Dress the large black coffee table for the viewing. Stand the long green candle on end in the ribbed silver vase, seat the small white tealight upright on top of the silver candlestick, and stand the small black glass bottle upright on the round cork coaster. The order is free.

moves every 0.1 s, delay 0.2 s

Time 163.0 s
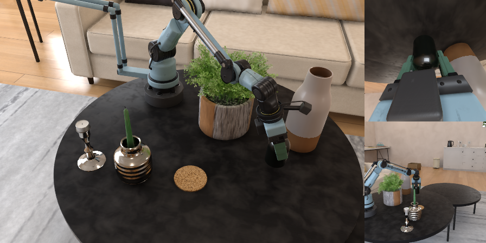C539 R569662413535594500500500600061

R445498493
R445499494
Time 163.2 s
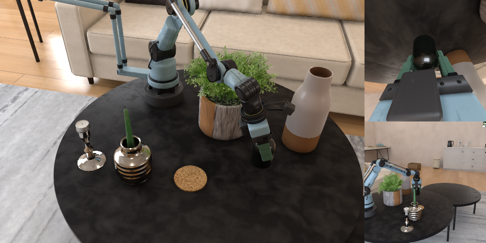C539 R558662412535594500500500600061

R446499494
R445501493
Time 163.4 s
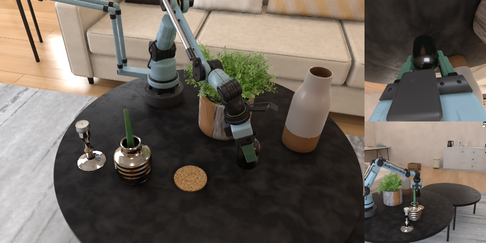C539 R544661410535594500500500600061

R445502493
R446505494
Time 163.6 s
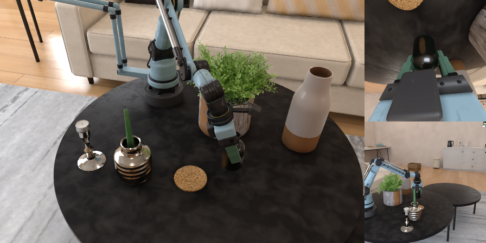C539 R536661409535594500500500600061

R449507494
R458512495
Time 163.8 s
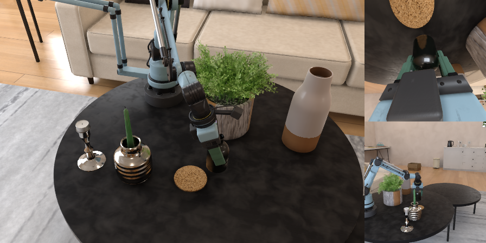C539 R524662408535594500500500600061

R469516496
R483517498
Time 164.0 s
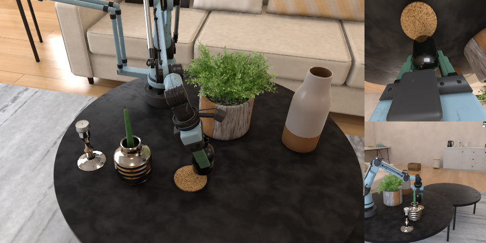C539 R514664407535594500500500600061

R494516499
R499513499
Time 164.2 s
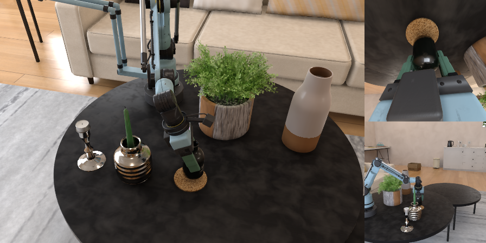C539 R509667406535594500500500600061

R500509500
R500505500
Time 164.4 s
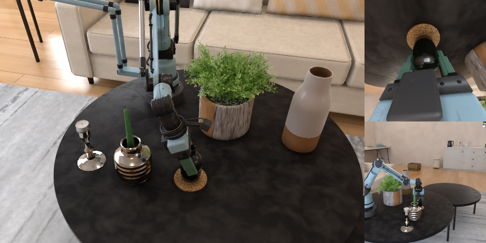C539 R508671406534594500500500600061

hold
hold
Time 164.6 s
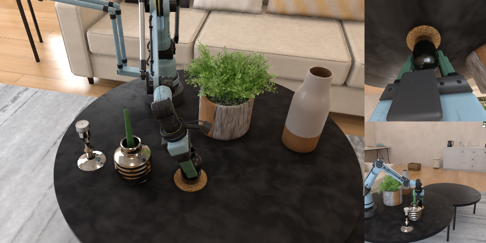C539 R508672406534594500500500600061

R500501500500500500525
hold
hold
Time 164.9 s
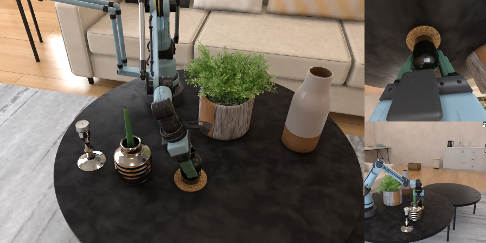C539 R508672406534594500500500600061

hold
hold
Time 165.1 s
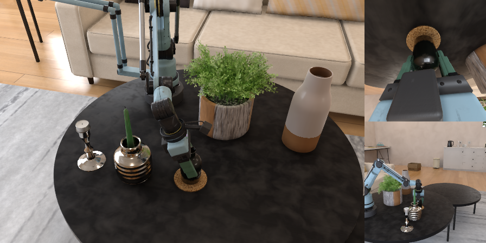C539 R508672406534594500500500600069

hold
R499494500
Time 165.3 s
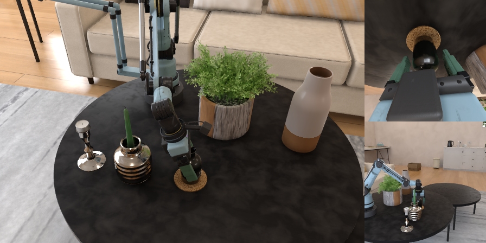C539 R508673406534594500500500600086

R497484500
R495470500
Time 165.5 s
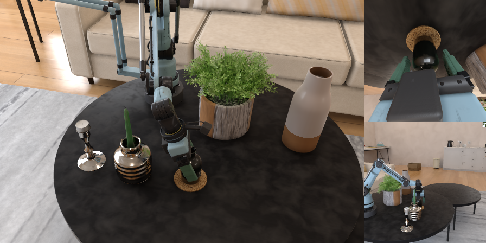C539 R508672406534594500500500600086

R493458500
R492449500500500500508
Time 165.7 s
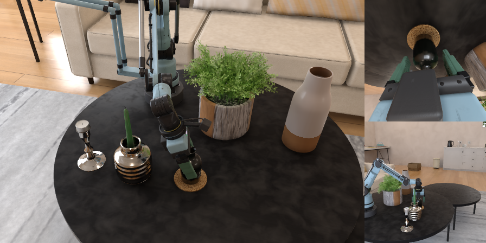C539 R507668406534594500500500600086

R492446500
R494445500
